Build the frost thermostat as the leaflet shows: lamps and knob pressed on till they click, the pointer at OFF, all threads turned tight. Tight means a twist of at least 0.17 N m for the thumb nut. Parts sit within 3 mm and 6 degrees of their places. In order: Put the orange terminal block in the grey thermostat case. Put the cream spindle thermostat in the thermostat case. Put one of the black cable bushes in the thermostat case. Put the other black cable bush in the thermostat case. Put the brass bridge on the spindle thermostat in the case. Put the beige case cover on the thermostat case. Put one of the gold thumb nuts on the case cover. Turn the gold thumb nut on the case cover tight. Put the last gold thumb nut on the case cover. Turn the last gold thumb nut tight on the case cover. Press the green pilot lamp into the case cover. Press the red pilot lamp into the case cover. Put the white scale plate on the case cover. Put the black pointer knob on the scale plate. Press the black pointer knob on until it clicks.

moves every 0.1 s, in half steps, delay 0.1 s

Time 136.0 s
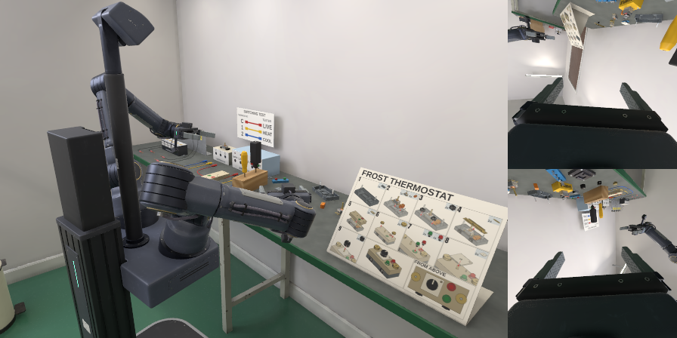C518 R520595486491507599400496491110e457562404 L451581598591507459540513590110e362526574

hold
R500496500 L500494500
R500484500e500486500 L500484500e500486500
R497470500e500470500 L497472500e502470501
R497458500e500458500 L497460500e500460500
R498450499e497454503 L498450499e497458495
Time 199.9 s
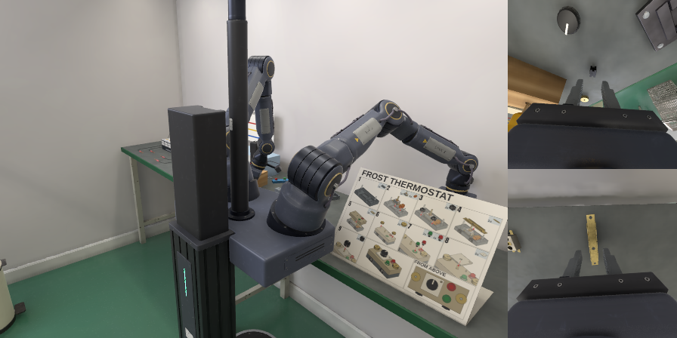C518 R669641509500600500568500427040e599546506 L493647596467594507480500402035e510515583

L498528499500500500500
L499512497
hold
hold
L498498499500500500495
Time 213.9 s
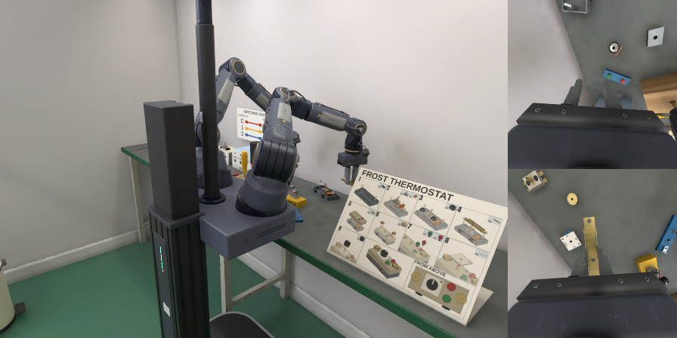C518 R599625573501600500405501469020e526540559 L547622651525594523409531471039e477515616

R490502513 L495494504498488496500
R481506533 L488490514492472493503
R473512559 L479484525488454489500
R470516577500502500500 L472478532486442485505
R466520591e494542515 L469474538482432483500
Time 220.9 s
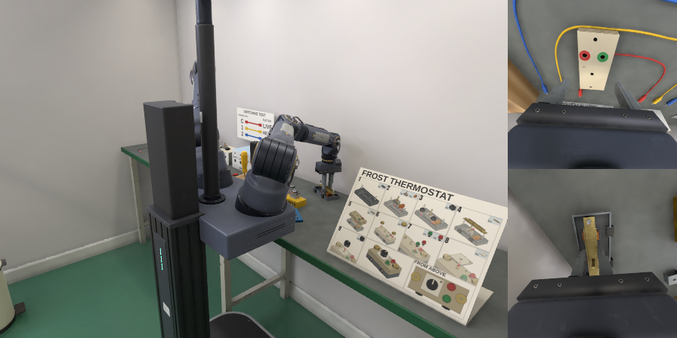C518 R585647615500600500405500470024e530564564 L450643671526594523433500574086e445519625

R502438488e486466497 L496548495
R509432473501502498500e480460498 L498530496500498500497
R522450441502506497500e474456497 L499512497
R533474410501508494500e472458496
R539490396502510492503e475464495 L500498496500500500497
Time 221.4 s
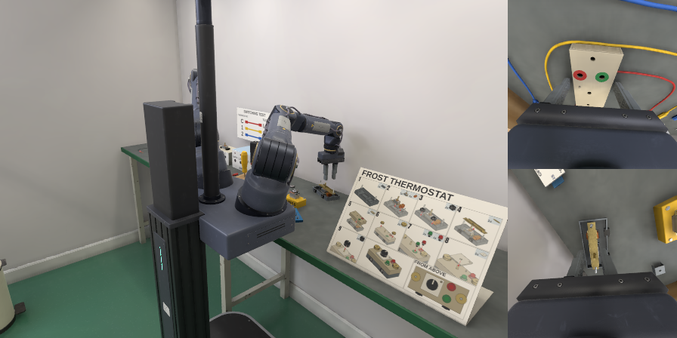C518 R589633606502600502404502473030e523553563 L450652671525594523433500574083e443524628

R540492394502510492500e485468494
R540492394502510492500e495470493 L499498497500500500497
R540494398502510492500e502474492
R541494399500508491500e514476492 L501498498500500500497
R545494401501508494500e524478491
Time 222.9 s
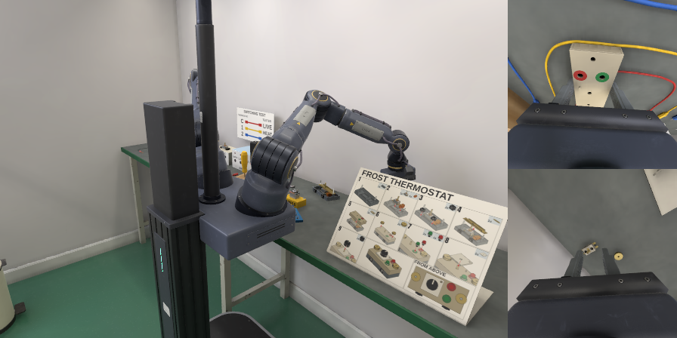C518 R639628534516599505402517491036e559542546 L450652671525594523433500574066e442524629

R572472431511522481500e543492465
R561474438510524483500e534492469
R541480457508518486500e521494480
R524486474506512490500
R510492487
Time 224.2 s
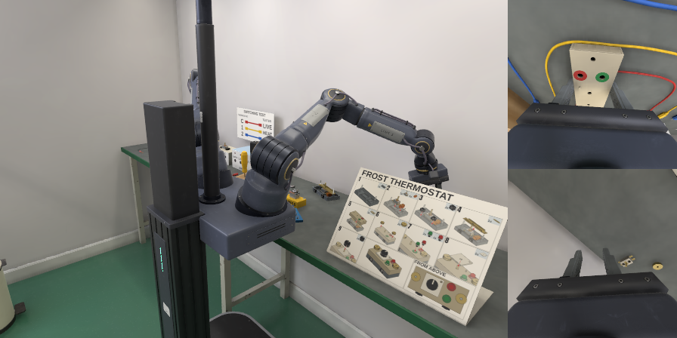C518 R655622518533594508406532512039e567540539 L450652671526594523433500574066e443523628

L502434497500506500500
L505420491500514500500
L515414478500534500500
L523412467500554500500
R499498497 L529412461500568500500
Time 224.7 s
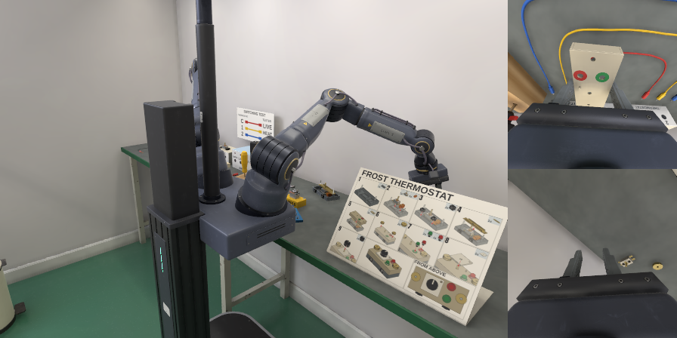C518 R655622518533594508406532512039e567540539 L452632668529594518448500585066e446509616

L531418458500574500500
L529418457500576500500
L527420458500574500500
L528418456500576500500
L529420457500576500500
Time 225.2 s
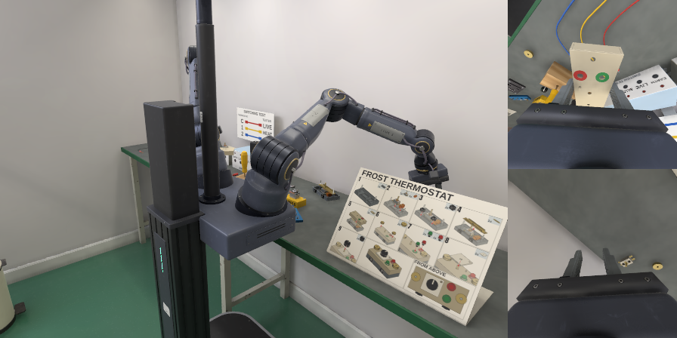C518 R655622518533594508406532512039e567540539 L460610657534594496514500599066e444499602

L530422455500576500500
L533428454498576499500
L537434452498576499500
L542440450500574500500
L550448445500576500500
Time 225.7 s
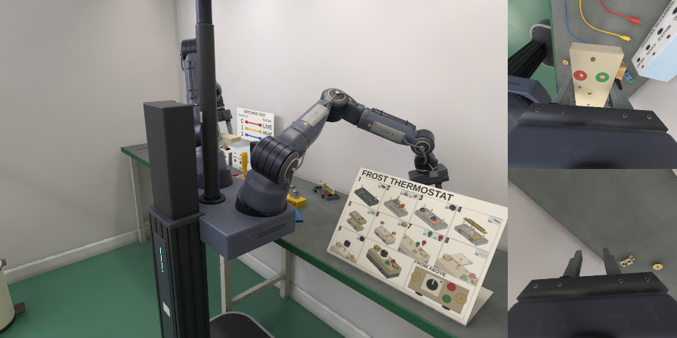C518 R655622518533594508406532512039e567540539 L469590645522594474576500565066e441494593

L554456441500574500500
L562468441498572499500
L568478438498572499500
L573492436500570500500
L579504435500566500500
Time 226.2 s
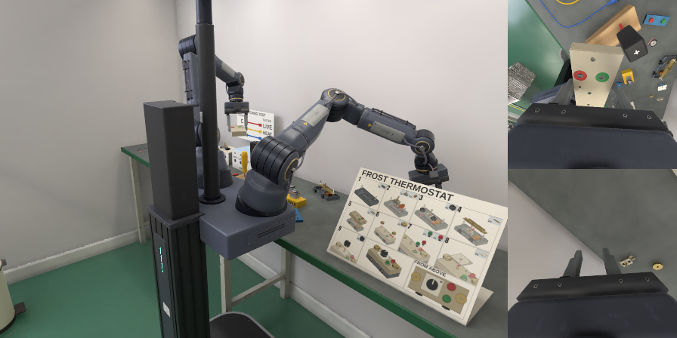C518 R655622518533594508406532512039e567540539 L486581629500594466600500500066e444493591

L581514438500558500500
L579522442500552500500
L580526444498550499500
L581526447498552499500
L583530451500554500500
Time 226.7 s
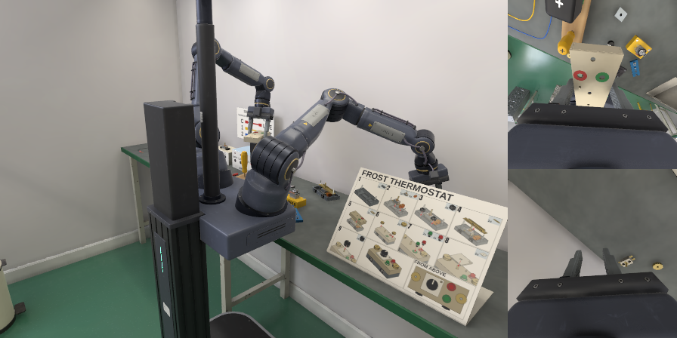C518 R655622518533594508406532512039e567540539 L508587613482594470586500448066e460496597

L583532455501556498500
L586536462501560498500
L587538469500564500500
L588542474500566500500
L586544482501566498500
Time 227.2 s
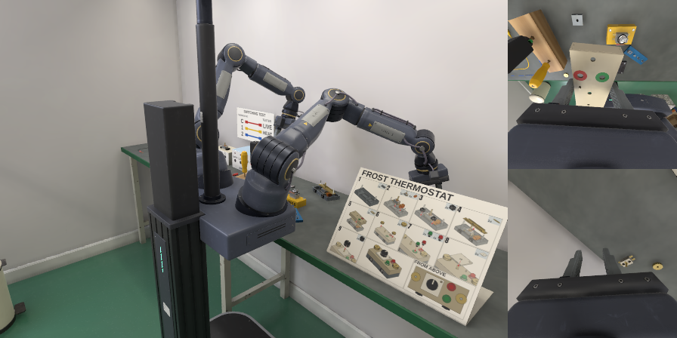C518 R656622518533594508406532512039e567540539 L532597603468594485543500410066e485505599

L588546488499570497500
L591550494501574498500
L590552501501574498500
L589552505500574500500
L589552509501574498500
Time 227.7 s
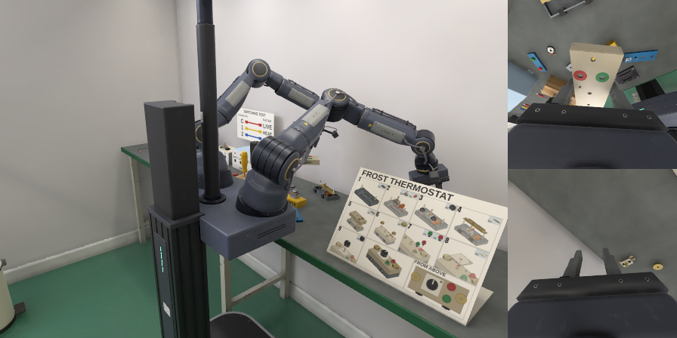C518 R656622518533594508406532512039e567540539 L557611600466594508476500403066e509522595

L589552509501574498500
L589552509501574498500
L590554508501574498500
L574558508501572498500
L553558507501566498500
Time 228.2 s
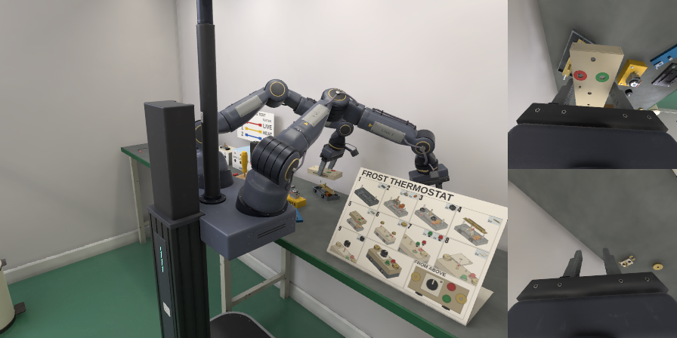C518 R656622518533594508406532512039e567540539 L582626602479594527419499441066e523540589

L528546507501546498500
L510532506501528498500
L500516504501514498500
hold
L497496501499500497500
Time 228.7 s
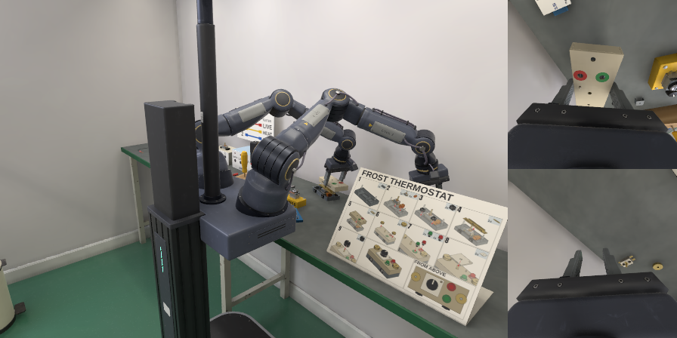C518 R656622518533594508406532512039e567540539 L588636603489594533405499470066e525544588

hold
L497498501
hold
hold
L496498502
L495498504
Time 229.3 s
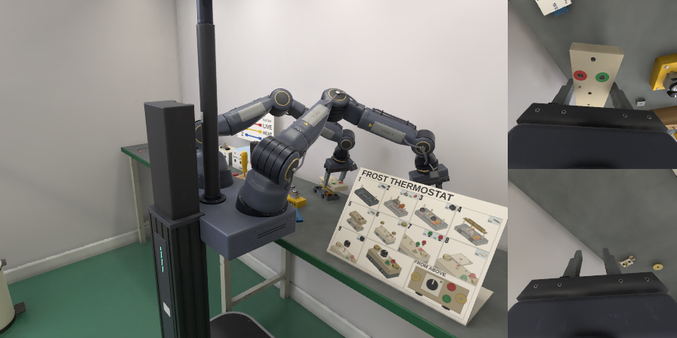C518 R656622518533594508406532512039e567540539 L588636603490594533405500470066e525544589

hold
hold
hold
L491498516
L485498535
L478500550
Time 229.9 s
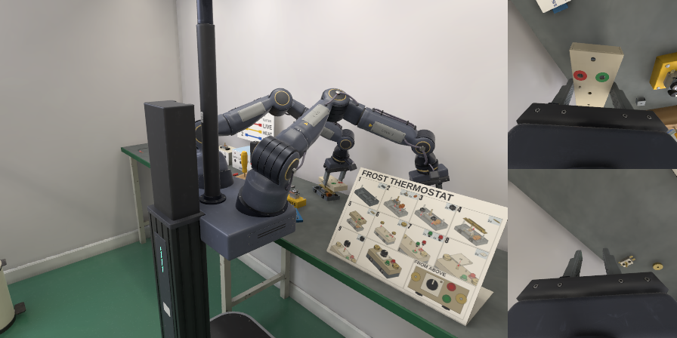C518 R656622518533594508406532512039e567540539 L587636606490594533405500469066e523543591

L478502550
L484518537
L491530520502500501500
L495530509
L496520502
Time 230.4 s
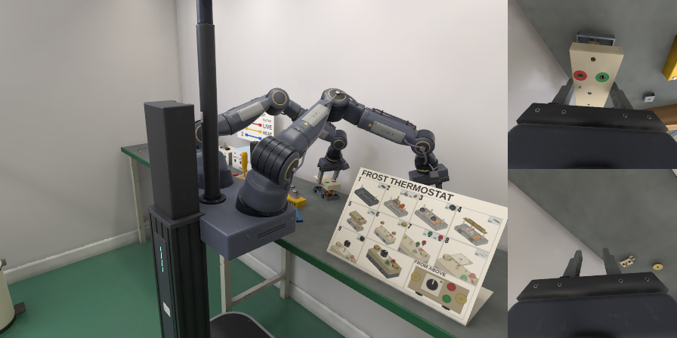C518 R656622518533594508406532512039e567540539 L583641616489594533405500470066e522546595

L497512501
L498508499
hold
hold
hold
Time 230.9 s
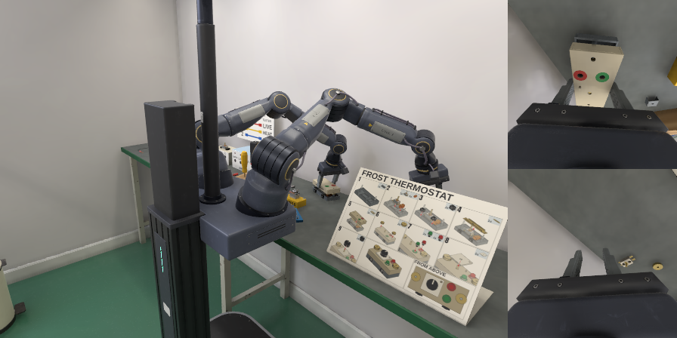C518 R656622518533594508406532512039e567540539 L584644616489594533405500469066e523547595

hold
hold
L497498498
hold
L498498499
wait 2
L498508499
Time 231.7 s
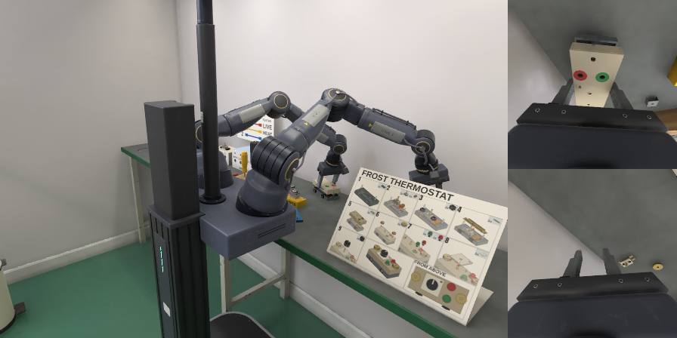C518 R656622518533594508406532512039e567540539 L584644616489594533405500470066e523547595

L498516499
L497516501
L497510501
hold
L498500499
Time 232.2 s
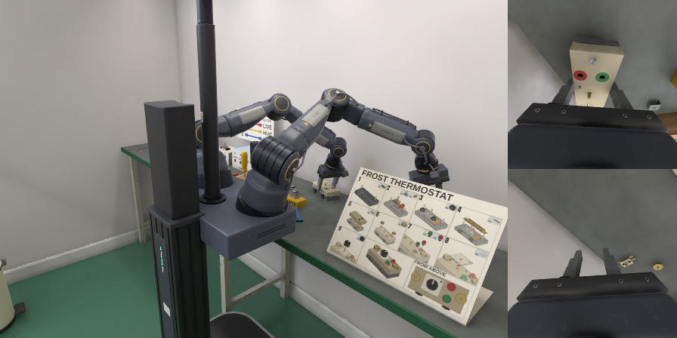C518 R656622518533594508406532512039e567540539 L584647615489594533405500470066e524550595

hold
hold
L493498496500496500500
L488498493500490500500
L484498488500482500500
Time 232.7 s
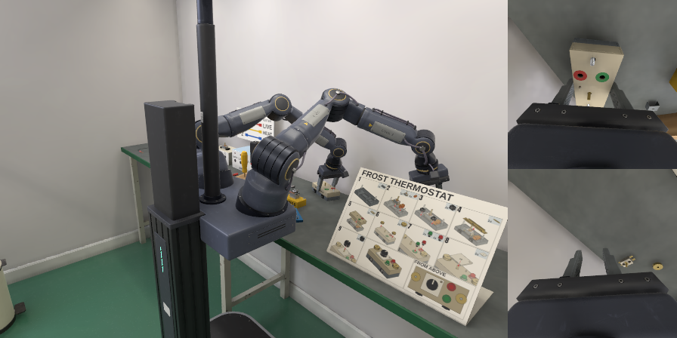C518 R656622518533594508406532512039e567540539 L583648615488594533406500466066e524549595

L479498484500476500500
L476498482500470500500e498504503
L473498482500470500500e499504506
L475498483498472499500
L479498484498474499500
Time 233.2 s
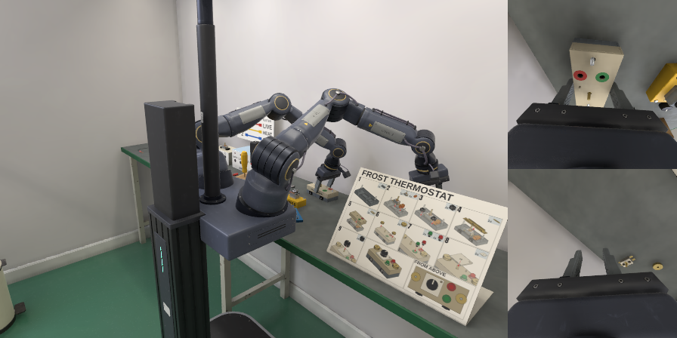C518 R656622518533594508406532512039e567540539 L577648610480594529418500443066e523548595

L484500488500482500500
L490498494499490502500
L493498496499494502500
hold
hold
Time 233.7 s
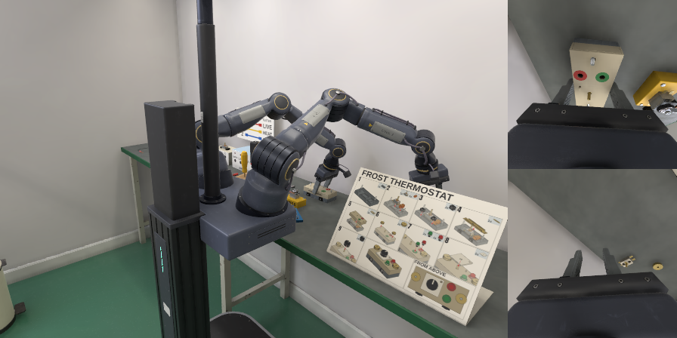C518 R656622518533594508406532512039e567540539 L575648609477594526424499435066e523548595

hold
L497498498501500498512
hold
hold
hold
hold
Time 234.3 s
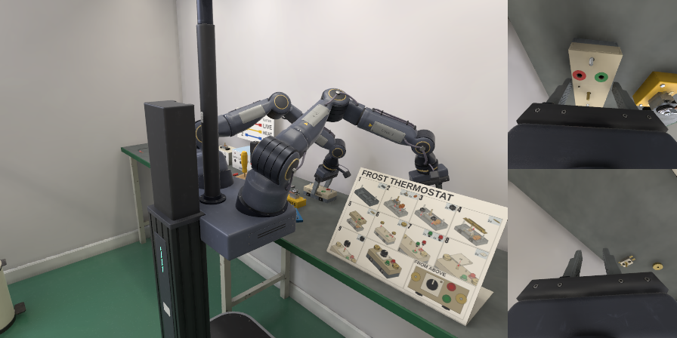C518 R656622518533594508406532512039e567540539 L575648608477594527424500435078e523548595

hold
R494500503498494499500 L499490502
R489502507496482500500 L497474501
R479502516488468500500 L498452499
R468504523483452502500 L498434499
R463506529480440502500e482500515 L493440505493500496503
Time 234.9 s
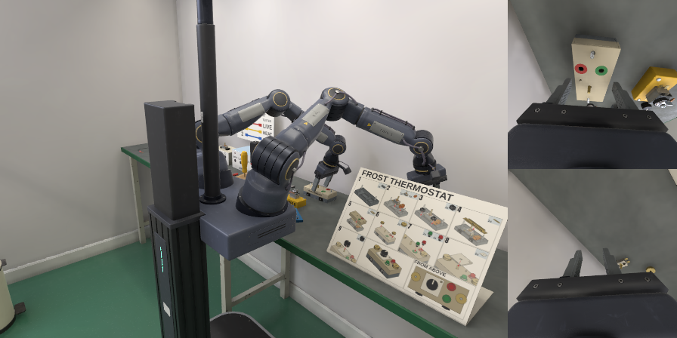C518 R653623521531595508405532493039e565538540 L575640609478594527424500435078e521542595

R462508531477434503500 L487464511482500487500
R458510533477432503503 L483484518475500479500
R458508533480430502500 L482496520474500476500
R459508532480430502500e480494511 L483500518473500478500
R459508532481428505500e479498513 L481502517473500478500
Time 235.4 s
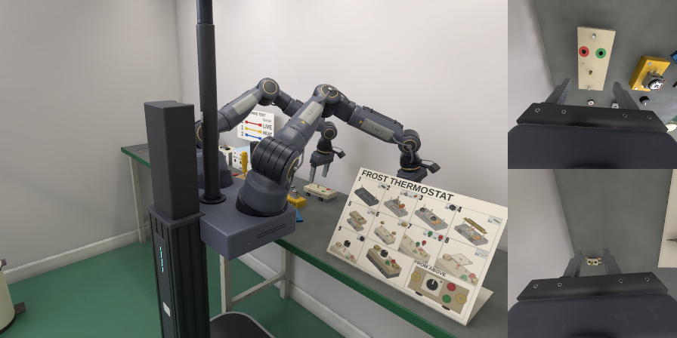C518 R642625529524597507430522432042e558536544 L572634612492599509424500435081e508534609

R459508532483430506500e483496509 L483502518473500478504
R459510532484430504500e484494507 L483500518473500478500
R459510532486428504500e483492506 L483502518473500475500
R459508532487428506500 L484504516473500475500
R461508533487430506500 L489506512475500479500
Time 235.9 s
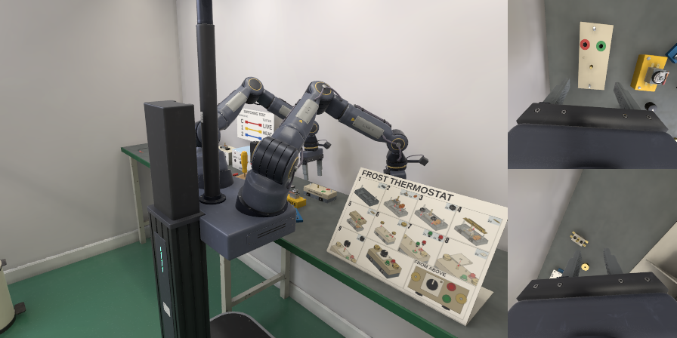C518 R631628538515599505488506401042e553533546 L568635617514598484424500435085e491537625

R461508533488430505500 L494510503477500480500
R462510531490428506503e486494504 L498512499482500483500
R461510528492428507500e491498504 L499510497488498489500
R465514526492428507500 L502506497492498493500
R469520522493428508500 L499502497497500498500
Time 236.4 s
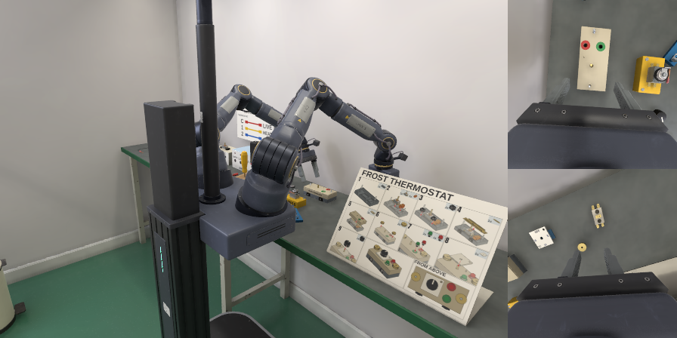C518 R621631547507600502553498415045e550531546 L567637618528590468424500435085e483544632

R477524517496432507500
R485528510496438507500e518512497 L499498497
R491528504497448505500e519518499
R496522500500464504500e517514498
R498512499501480503500
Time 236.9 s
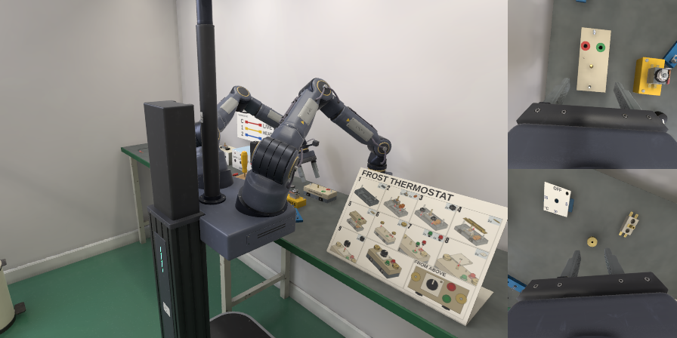C518 R616639551501600500591499458045e554533545 L567638618529590467424500435085e482545632

hold
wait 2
R499498497500500500500
hold
L499500497
L500500496
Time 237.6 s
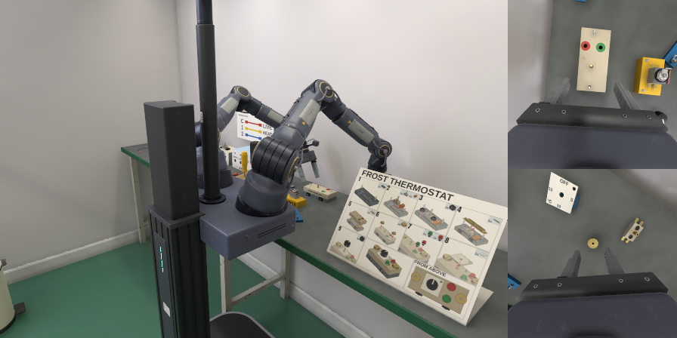C518 R616640551500600500593500464045e555533545 L567638618529590467424500435085e483545632

hold
hold
L498498499
R498502499
R500516500
R502532501
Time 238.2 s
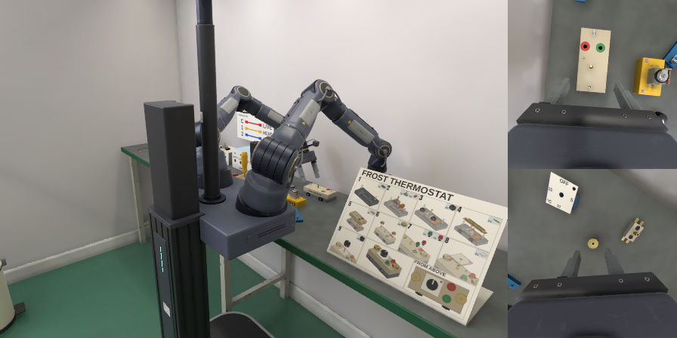C518 R616641551500600500593500464045e555534545 L567638618529590467424500435085e483545632

R502544501
R502550501499500497500
R500544500
R498528499
R499512497
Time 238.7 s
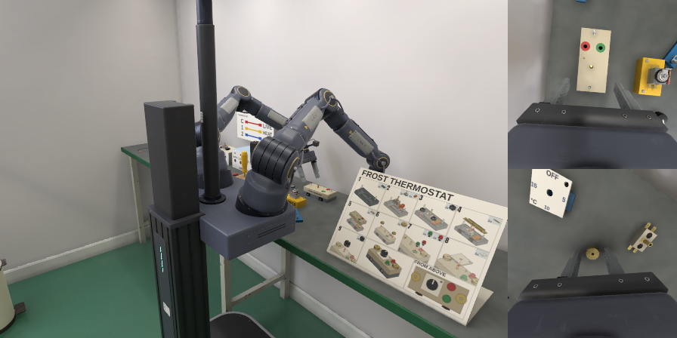C518 R617653552501600500593499464045e559541546 L567638618529590467424500435085e483545632

hold
hold
R498498499500500500495
hold
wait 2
R498500499500500500495
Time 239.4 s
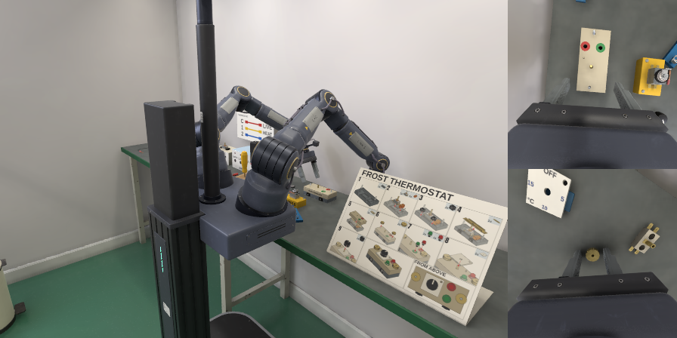C518 R617653552501600500593499464040e559541546 L567638618529590467424500435085e483545632

hold
R501498498502500501495
R501498498
R499498497500500500495
hold
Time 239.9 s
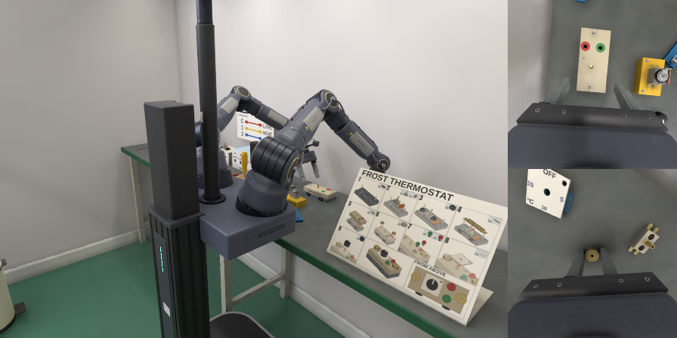C518 R617653552500600500593500464025e559541546 L567638618529590467424500435085e483545632

R498500499500500500495
R498500499
hold
hold
R498482499500500500495
R498462499e486482501
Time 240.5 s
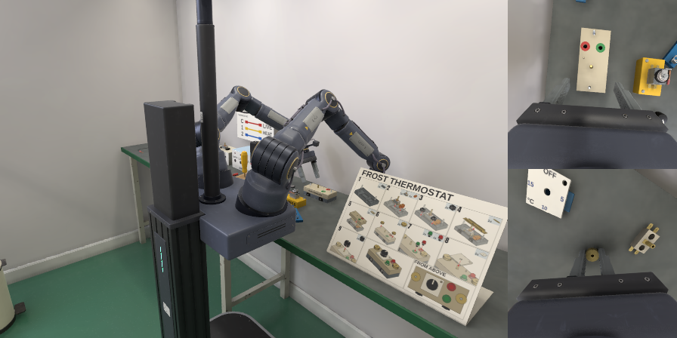C518 R617653552500600500593500464023e559541546 L567638618529590467424500435085e483545632

R497440501500496500504e480470498
R491428508500490500500e475460495
R476430530500472500500e464458498
R460440551500452500500
R449456565500440500500
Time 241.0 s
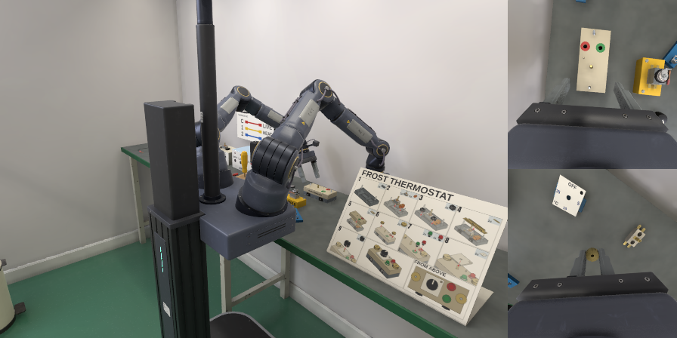C518 R613637557500600500598500479023e550530545 L567638618529590467424500435085e483545632

R443468576500434500500
R439482578500432500500e463494513
R440490576500432500500e466502515
R440496576500432500500e473506515
R440498576500434500500e476508514
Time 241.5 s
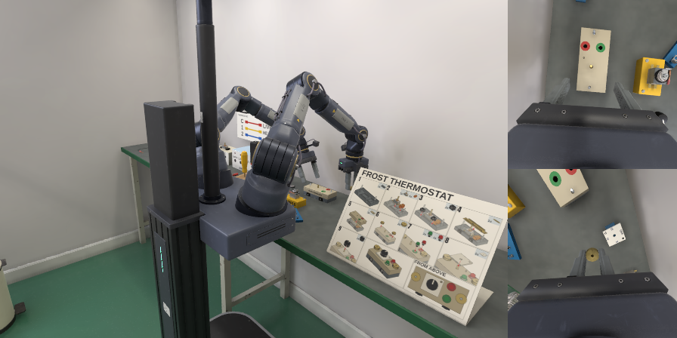C518 R598631578500600500591500541023e540527548 L567638618529590467424500435085e483545632

R439496578502434501500e478512515
R440498576502432501500
R452512560500436500500
R469526542500444500500
R484532521502458501500
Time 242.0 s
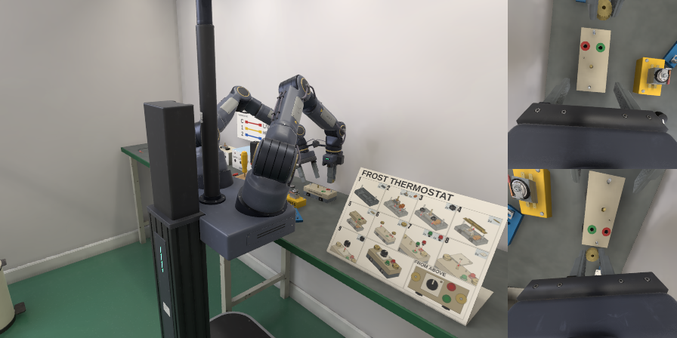C518 R583632597500600499550500587023e536531552 L567638618529590467424500435085e483545632

R494526506503474499500
R499514497500488500500
R499504497500496500500
hold
hold
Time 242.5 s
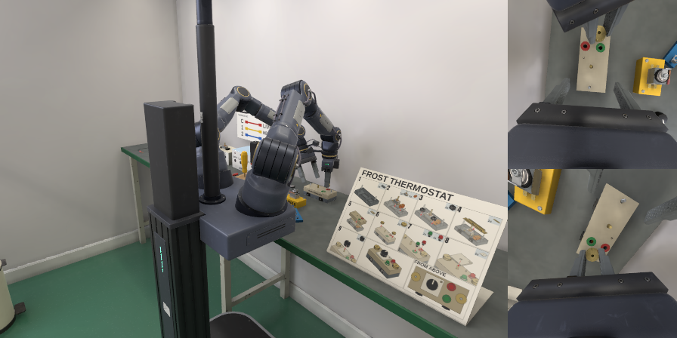C518 R582638599500600500533500594023e537533553 L567638618529590467424500435085e483545632

R511498493
R525500489500502500500
R523508488
R514516492
R505514496
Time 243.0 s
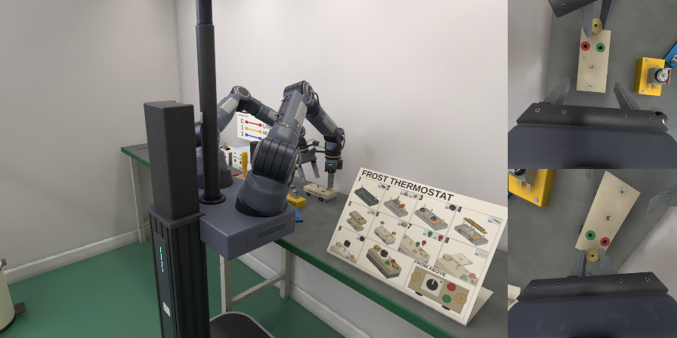C518 R586639598500600500534500594023e541535552 L567638618529590467424500435085e483545632

R502506497e499510506
R499504497
R499506497
R499508497
R499506497
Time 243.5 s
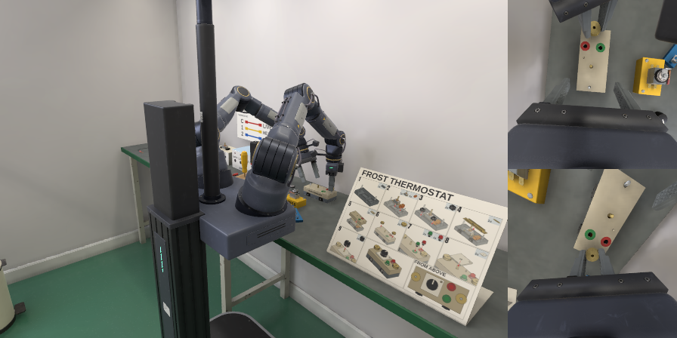C518 R586642598500600500534500594023e540536553 L567638618529590467424500435085e483545632

hold
hold
hold
R498498499502522501500 L499512497
R498498499502546501500 L501526498500502500500
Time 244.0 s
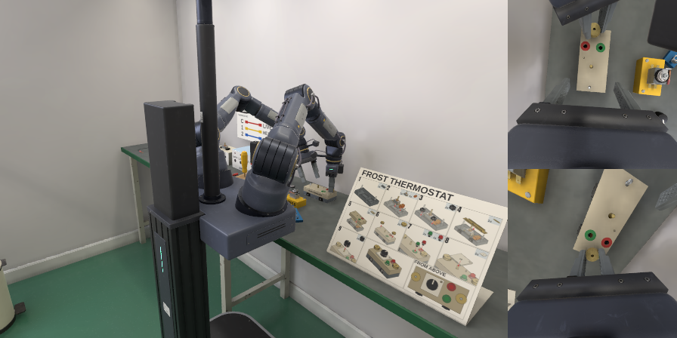C518 R586642598500600500536500593023e540537554 L567638618529590467424500435085e483545632

R499498497500566500500 L501534498
R499498497500580500500e479516513 L499534497
R499498497500586500500 L499530497
R499498497500586500510 L498524499503500499493
R499498497500572500508 L499514497
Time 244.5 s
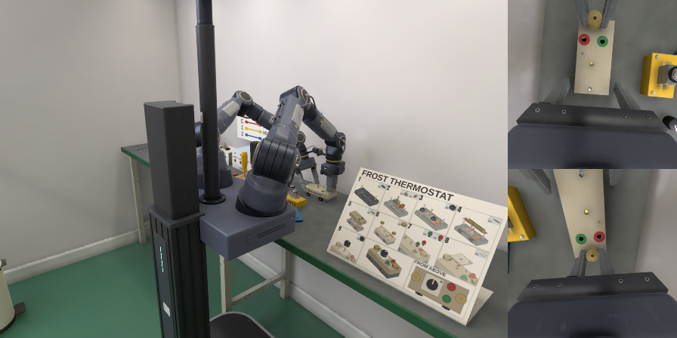C518 R586642598500600500588500548023e535539556 L567647618528590466423500436085e485551633

R498498499500552500500 L499502497500500500500
R498498499500528500500
L501498498500500500493
R500498496 L501498498500500500493
L499498497500500500493
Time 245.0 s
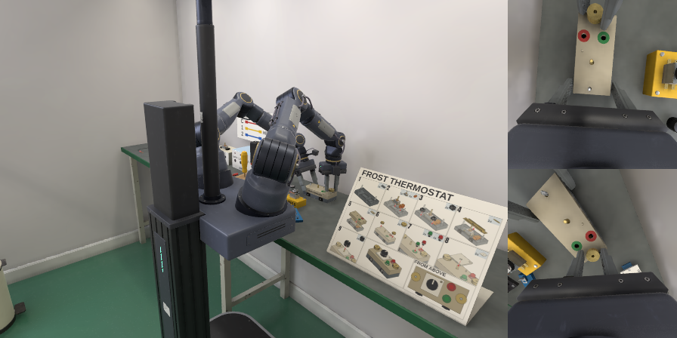C518 R586642598500600500599500517031e534540557 L567648618528590467423500436071e485552633

L499498497500500500493
L499498497500500500496
hold
L499498497500500500495
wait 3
Re518492492
R499500497e537484484
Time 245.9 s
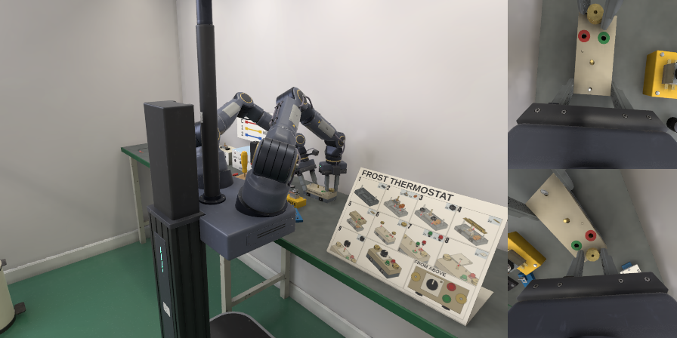C518 R586642598500600500598500518031e535539556 L567648618528590466423500436066e485552633

Re541482480
Re540486479
Re536490481
hold
hold
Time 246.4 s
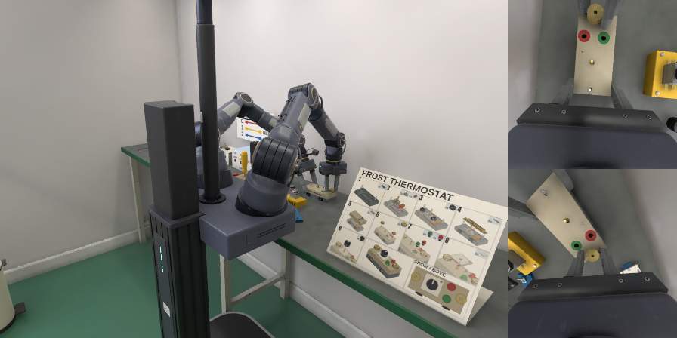C518 R586643598500600500598500517031e544535552 L567648618528590466423500436066e485552633

R498498499
hold
hold
R499498497500480500500
R499498497500456500500
R501498498500434500500
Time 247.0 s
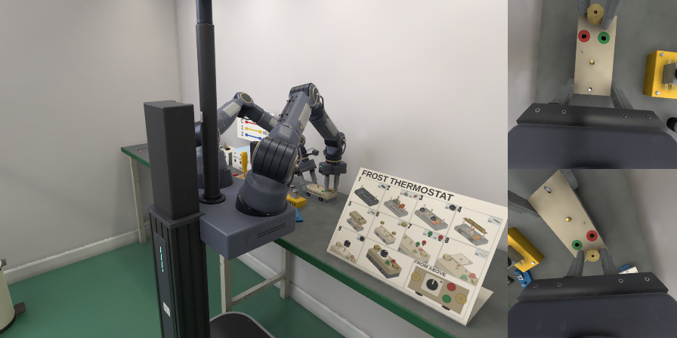C518 R586642598500600500594500533031e545535551 L567648618528590466423500436066e485552633

R501498498500418500500
R500500496500412500500
R499500497500412500500
R499498497500412500500
R501498498502410501493e523502488
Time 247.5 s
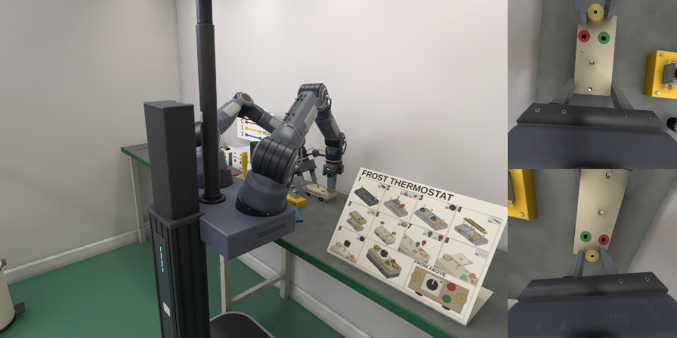C518 R586643598500600500540500592031e553534547 L567648618528590466423500436066e485552633

R499498497502412501500
R499498497500412500500
R499498497501426498500
R500498500501450498500
R498498499500494500493
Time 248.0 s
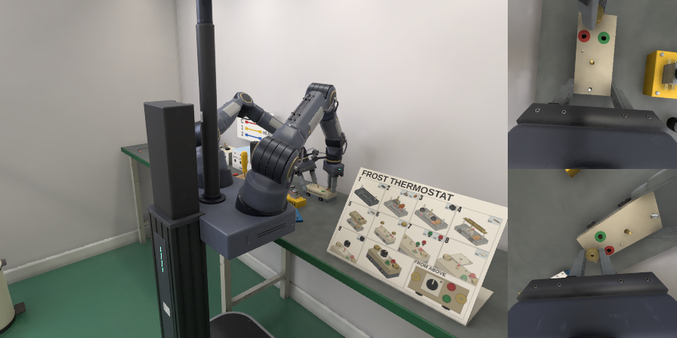C518 R586642598500600500471500596024e558534543 L567648618528590466423500436066e485552633

R498498499500538500500
R498498499500574500500
R499498497502594501500
R499498497502600501493e471504518
R499498497500604500504
